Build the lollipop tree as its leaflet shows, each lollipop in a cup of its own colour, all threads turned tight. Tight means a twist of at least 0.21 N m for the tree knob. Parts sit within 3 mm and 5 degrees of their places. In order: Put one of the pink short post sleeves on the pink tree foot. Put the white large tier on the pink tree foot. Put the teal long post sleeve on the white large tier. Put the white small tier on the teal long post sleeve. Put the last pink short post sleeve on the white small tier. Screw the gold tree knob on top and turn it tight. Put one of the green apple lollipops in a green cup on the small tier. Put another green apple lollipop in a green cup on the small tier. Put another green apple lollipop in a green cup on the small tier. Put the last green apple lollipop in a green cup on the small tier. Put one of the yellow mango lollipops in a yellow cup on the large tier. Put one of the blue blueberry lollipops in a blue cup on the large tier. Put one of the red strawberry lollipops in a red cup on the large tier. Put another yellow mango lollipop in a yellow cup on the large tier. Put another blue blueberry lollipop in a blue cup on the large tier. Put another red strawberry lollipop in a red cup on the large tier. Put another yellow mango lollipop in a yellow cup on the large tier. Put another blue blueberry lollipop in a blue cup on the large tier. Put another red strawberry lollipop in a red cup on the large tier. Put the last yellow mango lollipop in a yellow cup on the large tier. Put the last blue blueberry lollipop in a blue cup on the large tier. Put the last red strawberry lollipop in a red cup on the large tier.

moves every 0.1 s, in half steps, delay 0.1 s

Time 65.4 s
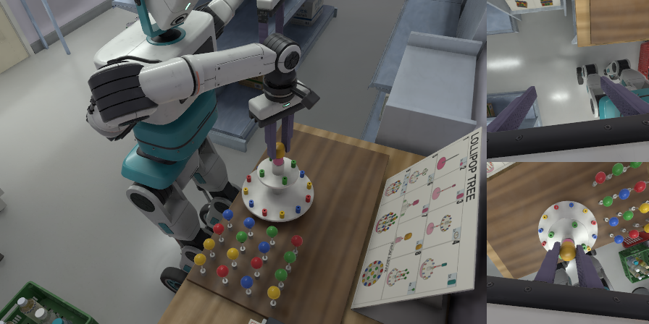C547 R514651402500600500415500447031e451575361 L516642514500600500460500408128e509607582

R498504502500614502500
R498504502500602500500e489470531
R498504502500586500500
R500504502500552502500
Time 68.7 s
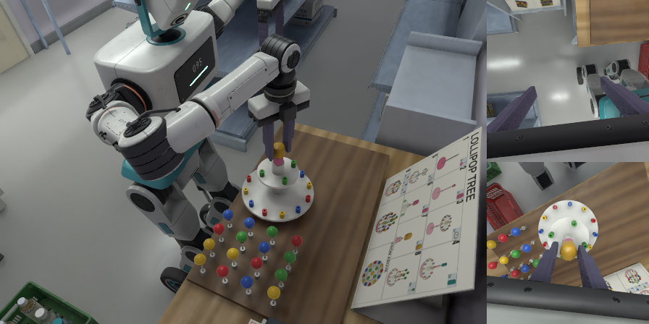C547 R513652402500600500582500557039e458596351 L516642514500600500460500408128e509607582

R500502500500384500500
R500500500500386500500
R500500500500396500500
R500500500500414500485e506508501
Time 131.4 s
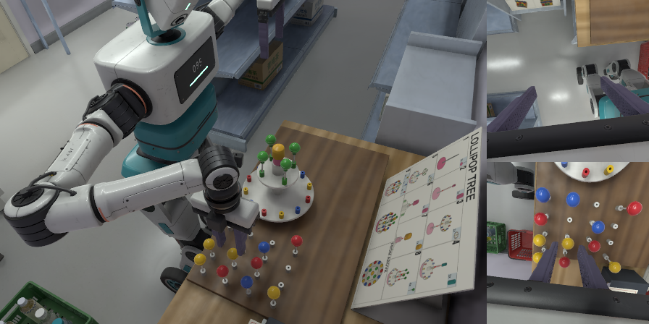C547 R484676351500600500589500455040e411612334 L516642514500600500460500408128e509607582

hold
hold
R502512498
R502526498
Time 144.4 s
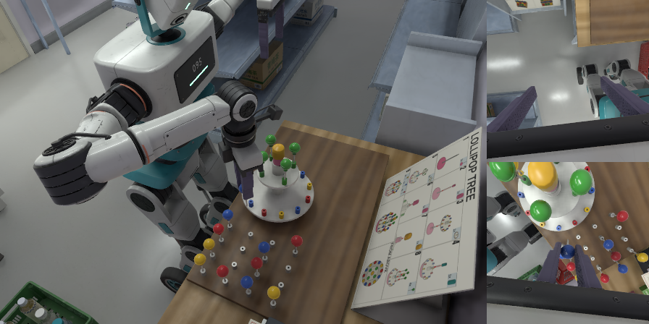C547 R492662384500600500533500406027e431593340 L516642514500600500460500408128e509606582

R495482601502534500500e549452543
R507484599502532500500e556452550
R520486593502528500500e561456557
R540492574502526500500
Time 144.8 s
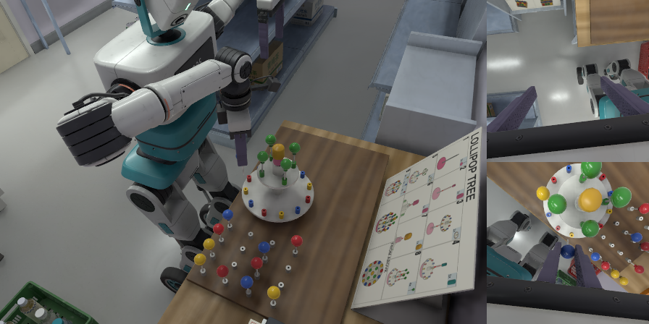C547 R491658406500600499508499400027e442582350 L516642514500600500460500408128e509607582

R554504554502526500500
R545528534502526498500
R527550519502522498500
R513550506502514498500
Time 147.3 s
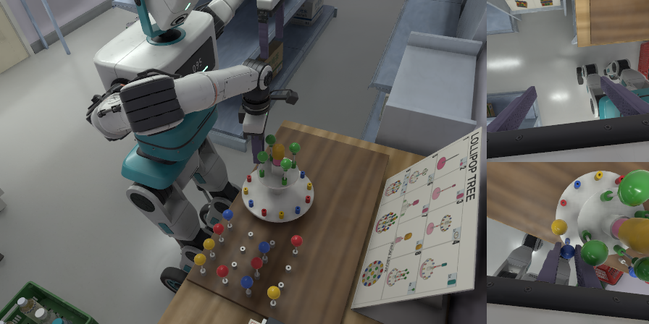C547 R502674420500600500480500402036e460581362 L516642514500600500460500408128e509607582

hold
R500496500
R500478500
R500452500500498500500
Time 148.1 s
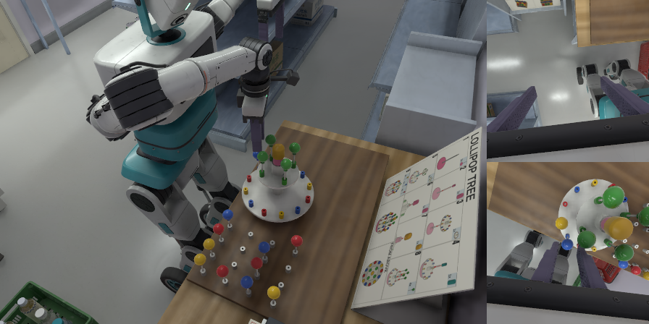C547 R502658420501600500485501401037e455577362 L516642514500600500460500408128e509607582

R508410477500482500500e478484500
R516426454500480500500e477492492
R524452431500480500500
R529478414500482500503
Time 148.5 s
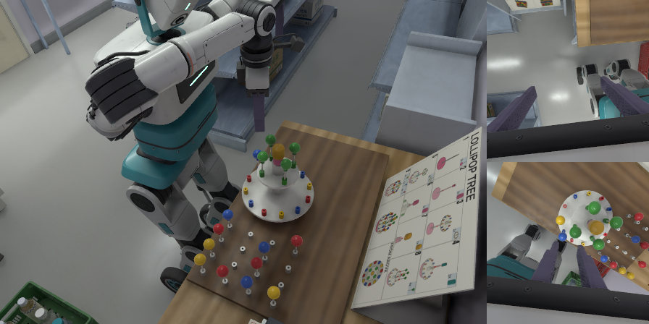C547 R503638415501600500498501400037e450574361 L516642514500600500460500408128e509607582

R531502404498484502500
R531516404498484502500
R532524406498484500500
R532530408498484500500
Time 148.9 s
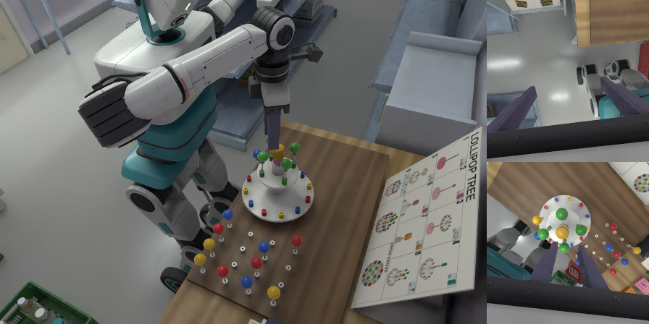C547 R510637394500600501512501401040e447581354 L516642514500600500460500408128e509607582

R530538410498484500500
R529544412498484498500e498530479
R528552418498484498500e499530482
R525560425498484500500e505534485
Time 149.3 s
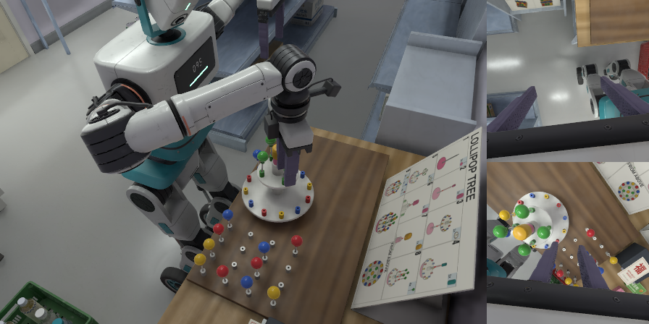C547 R517645374500600500524501403040e447588348 L516642514500600500460500408128e509607582

R523574437500482500500e505538485
R519584450500482498500
R509588469498484498500
R505584485498486500500
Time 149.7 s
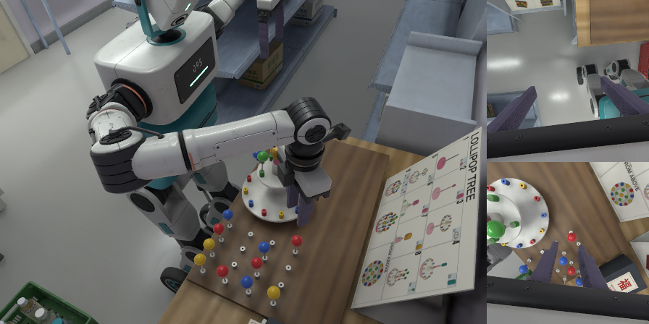C547 R521659361499600501536501407040e448597345 L516642514500600500460500408128e509607582

R503564494498492500500
R500542498
R500520502
hold
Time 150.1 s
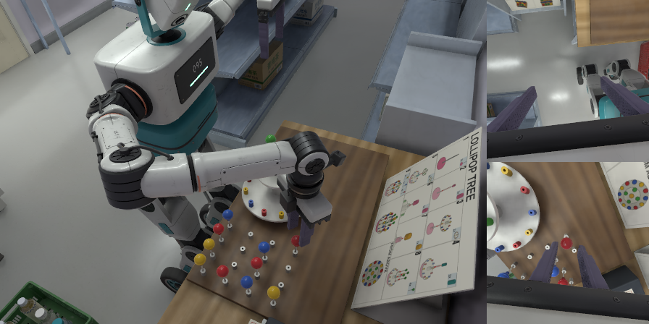C547 R522676358499600500543500410040e449603343 L516642514500600500460500408128e509607582

R500498500500498500500
hold
hold
R499512504
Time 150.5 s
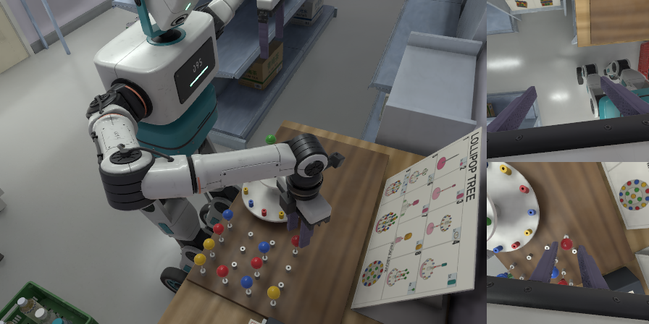C547 R522677358500600500544500410040e449603343 L516642514500600500460500408128e509607582

R499526506
R500534502
R500536500
R500528500
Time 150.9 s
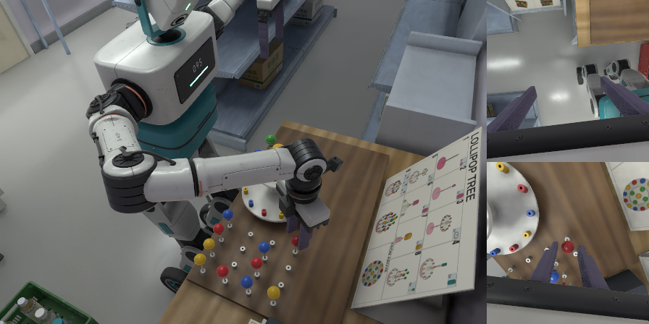C547 R522681358500600500544500410040e449605342 L516642514500600500460500408128e509607582

R500520500
R500510500
hold
hold
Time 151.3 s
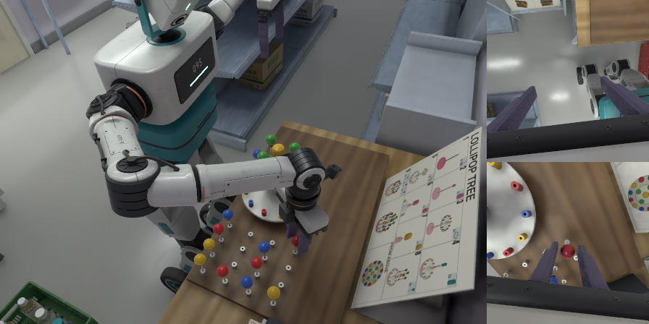C547 R522686358500600500544500410040e450607342 L516642514500600500460500408128e509607582

R500500500500500500481
hold
hold
hold
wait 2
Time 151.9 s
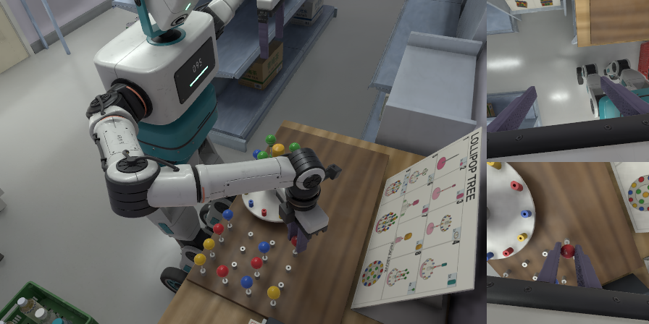C547 R522686358500600500544500410027e450607342 L516642514500600500460500408128e509607582

hold
R500500502500500500494
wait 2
R500480500e498488502
R500458500e495478503
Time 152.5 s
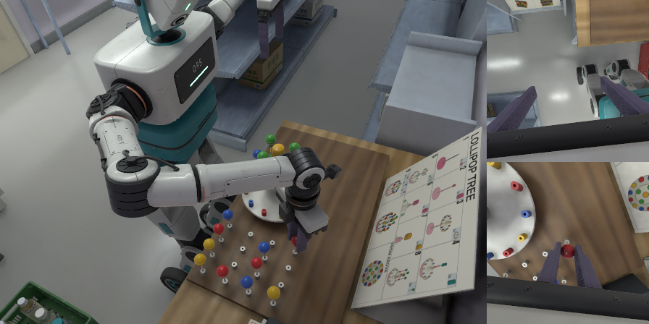C547 R522686358500600499544499410026e450607342 L516642514500600500460500408128e509607582

R498440502500496500500e493472505
R493434505500492500500
R474436520500486500500
R453446538500482500500
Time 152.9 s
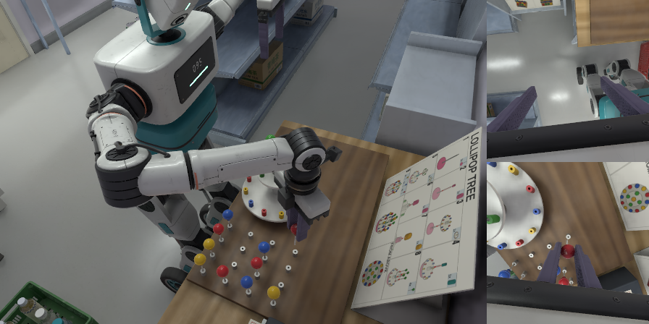C547 R521672359500600500548500412026e448602343 L516642514500600500460500408128e509607582

R434460552500482500500
R425474560502482502500
R422480566502480502500
R423480568502478502500e464486496
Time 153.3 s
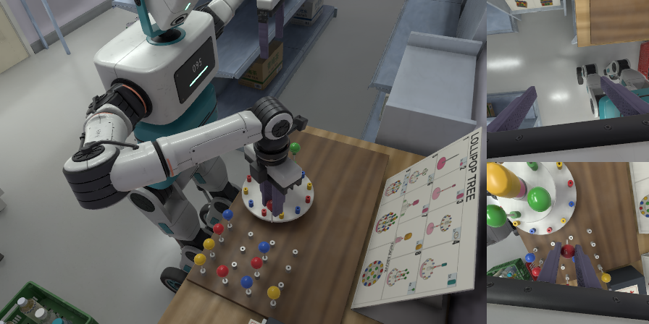C547 R506664371501600499560499420026e438598340 L516642514500600500460500408128e509607582

R427478573502476502500
R430478575502474502500
R435480580502474502500
R447480584502476502500
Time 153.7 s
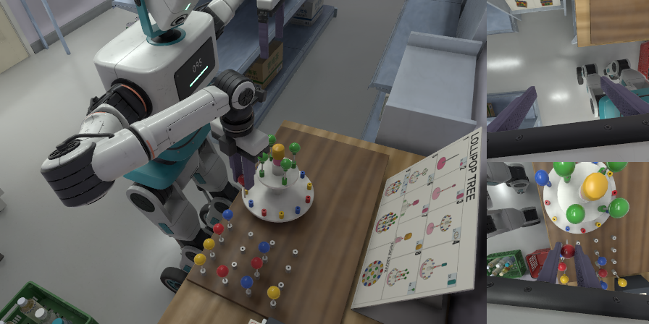C547 R490659388501600499574499433026e432595340 L516642514500600500460500408128e509607582

R474482583502482502500e534464526
R501486577502484502500e551462535
R531496568502484502500e567472538
R549512555502484500500e571488537
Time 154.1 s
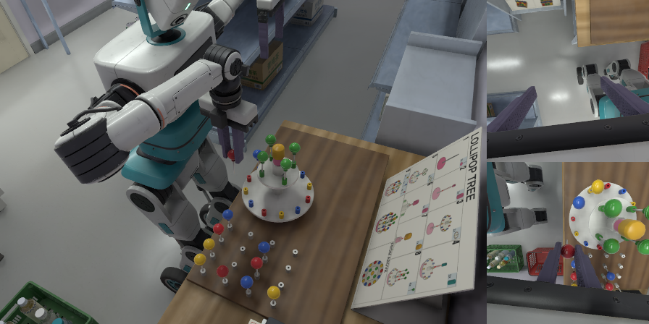C547 R485656403500600499582499443026e438588345 L516642514500600500460500408128e509607582

R544534536502484498500e555506524
R527552519500486498500e537518510
R511552508500490498500e522520502
R504540503e511516496
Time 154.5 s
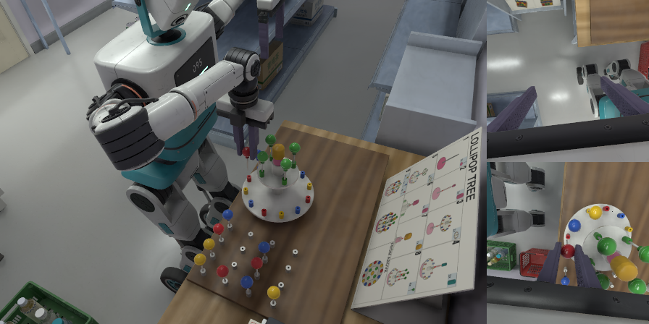C547 R494664412499600499589500454026e451588351 L516642514500600500460500408128e509607582

R500520500
hold
R500500500
hold
hold
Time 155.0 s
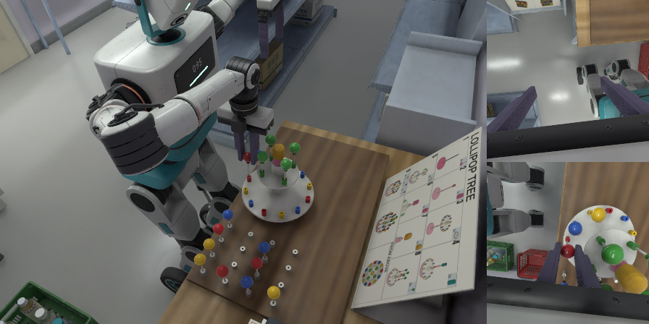C547 R494668412500600500589500455026e453590350 L516642514500600500460500408128e509607582

R503502496
R503504496
R503502496
R500502498
R500510500
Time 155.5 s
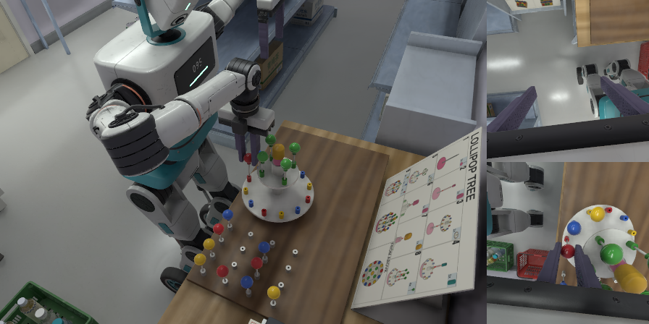C547 R495669412500600500589500455026e453591350 L516642514500600500460500408128e509607582

R500518502
R498524502
R500524500
R500514500
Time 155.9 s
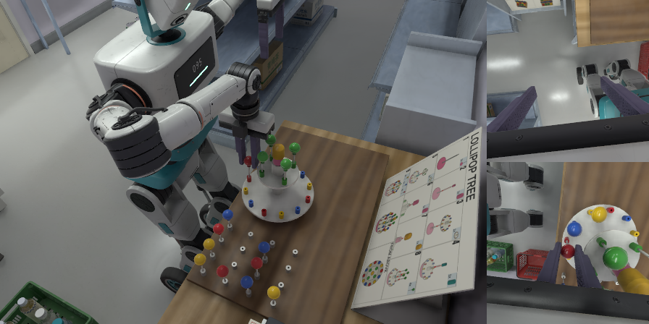C547 R495672412500600499589500455026e454592350 L516642514500600500460500408128e509607582

hold
hold
R500500500500500500510
hold
hold
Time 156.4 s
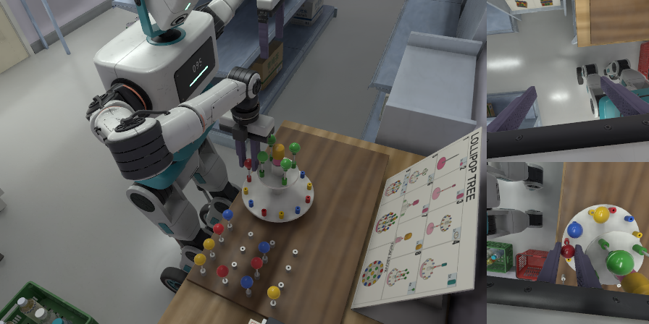C547 R495674412500600500589500455026e454593350 L516642514500600500460500408128e509607582

hold
hold
hold
R500496500
R500478500
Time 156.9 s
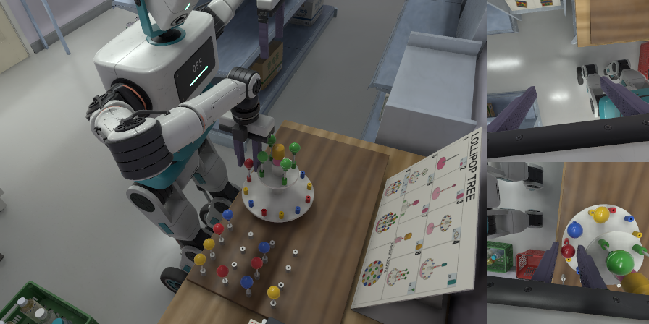C547 R495674412500600500589500455036e454593350 L516642514500600500460500408128e509607582

R498456500
R494438497502502500500
R487432494502506500500e470472499
R466450484500508500500
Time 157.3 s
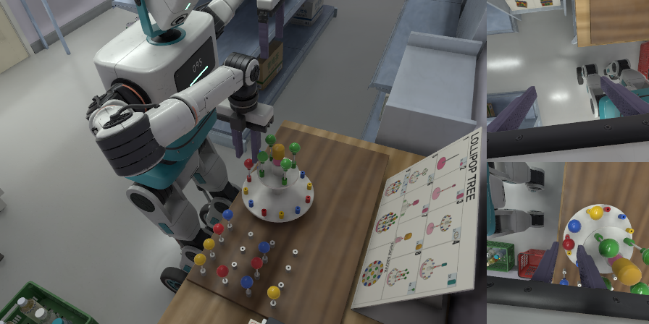C547 R494663411500600500589500454036e451590350 L516642514500600500460500408128e509607582

R446472470500508500503
R439494453500506502500
R442508437500506502500
R453512421500508502500
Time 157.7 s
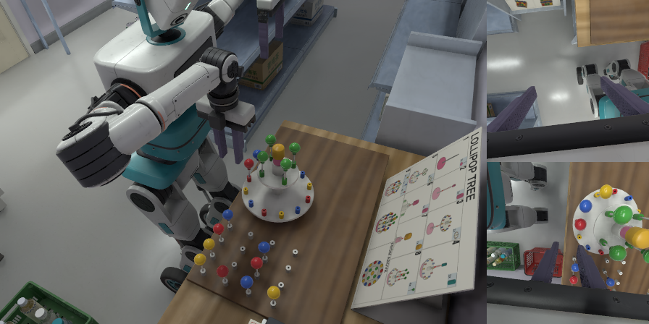C547 R484658405501600500586500450036e439590344 L516642514500600500460500408128e509607582

R463514410500510502500e407548464
R470514405500510502500e411548474
R476512403498510502500
R481514401498510502500
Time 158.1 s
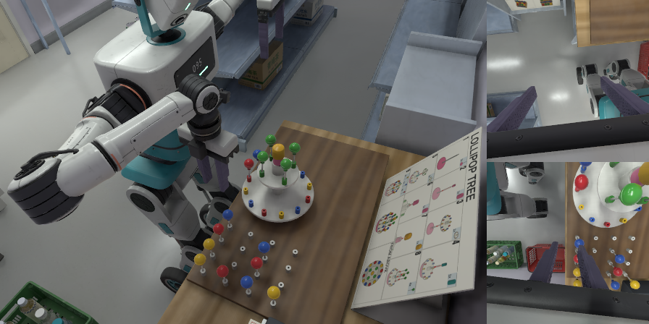C547 R474661383500600501582500443039e418601336 L516642514500600500460500408128e509607582

R483516402498510500500
R485518412498508500500
R488526427498508502500
R495542448498508502500
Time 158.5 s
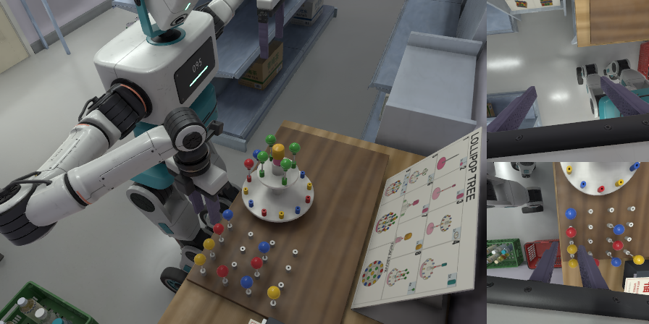C547 R471664366501600502579500438039e403613335 L516642514500600500460500408128e509607582

R497556469498506502500
R498550486498504500500
R499538496
R500520500
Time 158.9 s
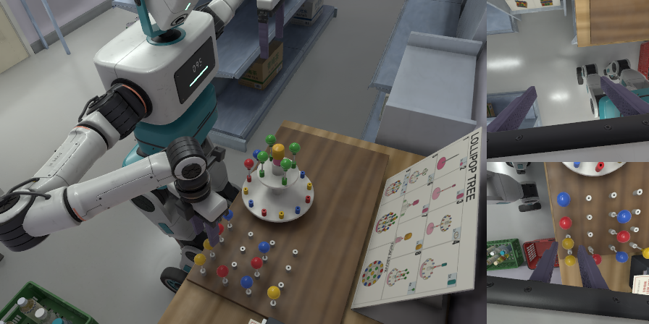C547 R469675358500600501575501434039e398618335 L516642514500600500460500408128e509607582

hold
hold
R502512500
R502526500
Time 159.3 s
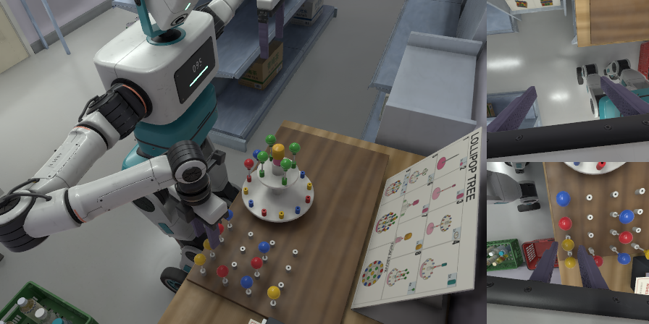C547 R470677358500600501575500434039e398619335 L516642514500600500460500408128e509607582

R500532500
R500532500
R500526502
R500518500
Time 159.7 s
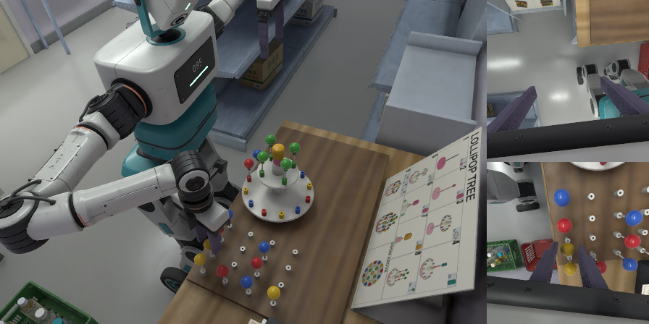C547 R470684358500600501575500434039e398620335 L516642514500600500460500408128e509607582

R500508500
hold
hold
R500500500500500500482
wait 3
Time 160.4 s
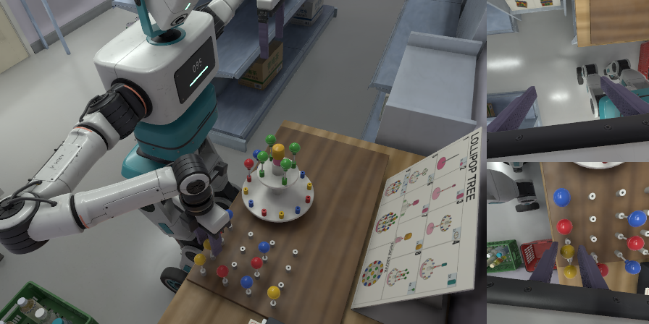C547 R470686358500600501575500434039e398620335 L516642514500600500460500408128e509607582

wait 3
R500500500500500500494
hold
hold
R500480500
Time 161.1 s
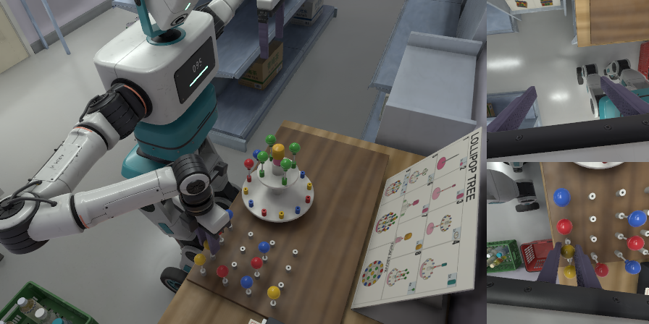C547 R470686358500600501575500434026e398620335 L516642514500600500460500408128e509607582

R500458500
R500438500500504500500
R500426500500506502500e510476500
R505416509500508502500e520464499
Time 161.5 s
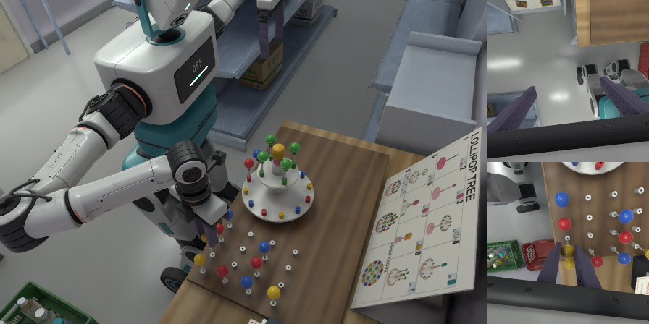C547 R470677358501600501574500433026e398619335 L516642514500600500460500408128e509607582

R512414522500510500500
R524432549500510500500
R536456571500510502500
R544476585502510502500
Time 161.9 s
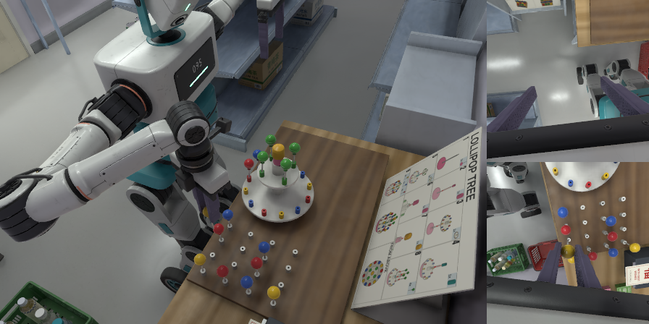C547 R474659366500600500569500427026e405610335 L516642514500600500460500408128e509607582

R547488591502510500500
R549494594502510498500
R549496592502510498500e582446528
R546500587502510498500
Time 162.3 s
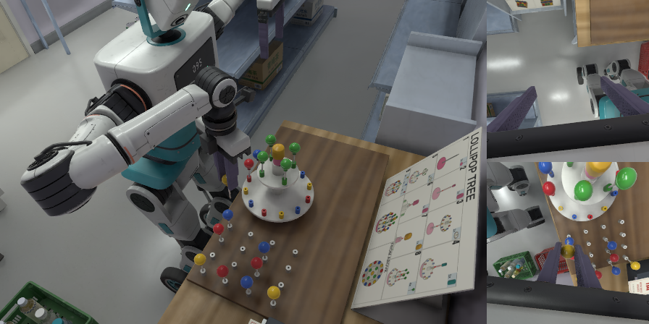C547 R484656386499600500563500422026e424598338 L516642514500600500460500408128e509607582

R540510576502510498500
R527532553502510498500
R515550529502508498500
R506552513502504498500
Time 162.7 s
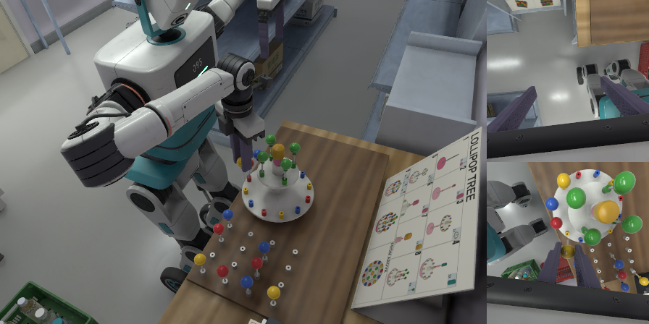C547 R491660400499600500557500418026e440590344 L516642514500600500460500408128e509607582

R501542504
R502522500
hold
hold
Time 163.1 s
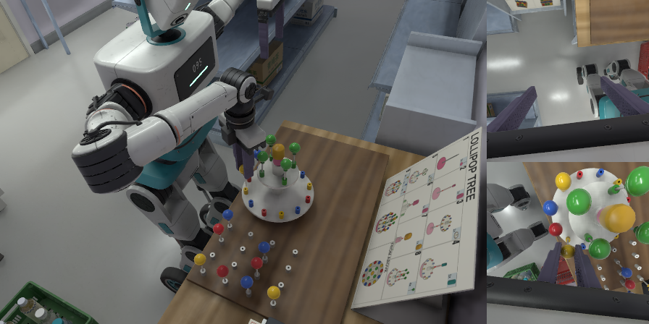C547 R492668401500600501556501417026e443593344 L516642514500600500460500408128e509607582

R496504497
R495506495
R497504495500502500500
R500504498
R500510500
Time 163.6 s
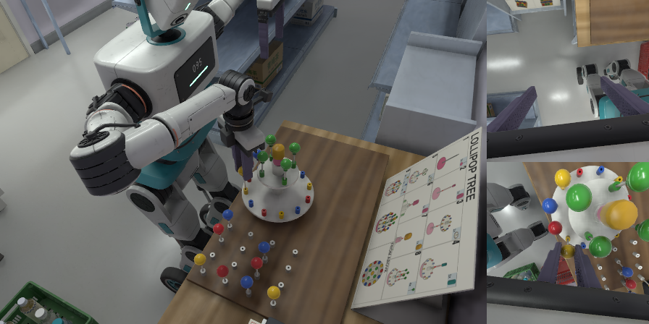C547 R491668400500600501556501417026e442594343 L516642514500600500460500408128e509607582

R500516502e504498503
R500522500
R502524500
R500516500
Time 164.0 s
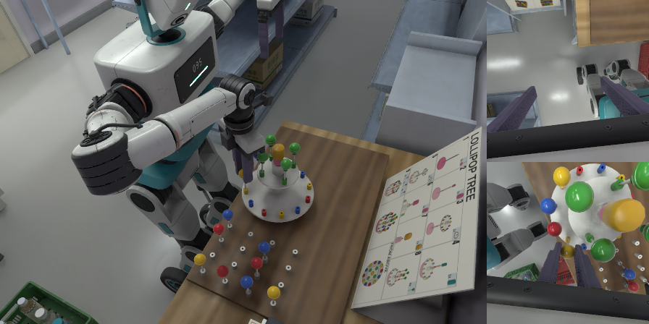C547 R491672400500600501555500417026e443594343 L516642514500600500460500408128e509607582

hold
hold
R500500500500500500510
hold
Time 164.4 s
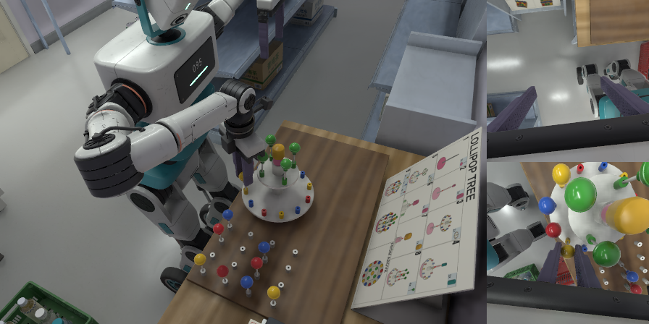C547 R491674400500600501555501417026e443595343 L516642514500600500460500408128e509607582

hold
hold
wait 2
R500496500
R500476500
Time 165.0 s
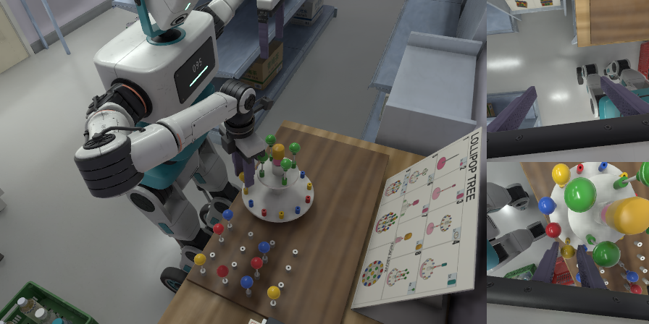C547 R491674400500600501555501417036e443595343 L516642514500600500460500408128e509607582

R500454500500498500500
R497448495500494500500
R493454484500488500503
R479474458498480500500
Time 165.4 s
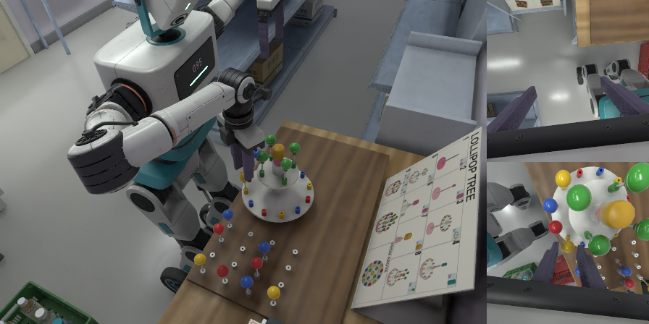C547 R491666400500600501557501418036e441593343 L516642514500600500460500408128e509607582

R463496431498472500500e430526470
R457510420500472502500
R461520422500474502500
R473540445498474502500
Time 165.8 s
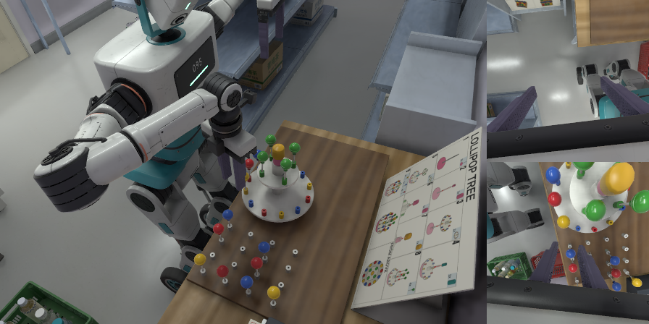C547 R485663389501600500570500428039e427598338 L516642514500600500460500408128e509607582

R485558471498476500500
R494556489498484500500
R498540498498492500500
R500522500
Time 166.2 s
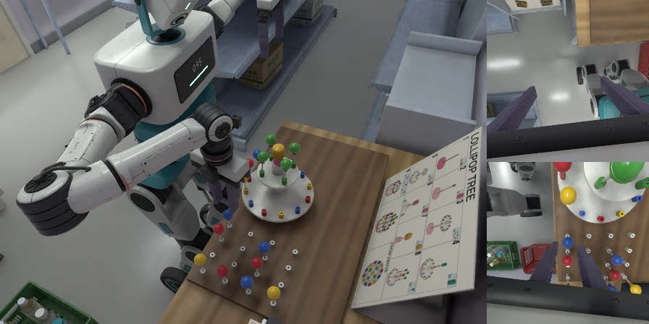C547 R480674379500600500582500443039e419607334 L516642514500600500460500408128e509607582

hold
hold
hold
R502512500
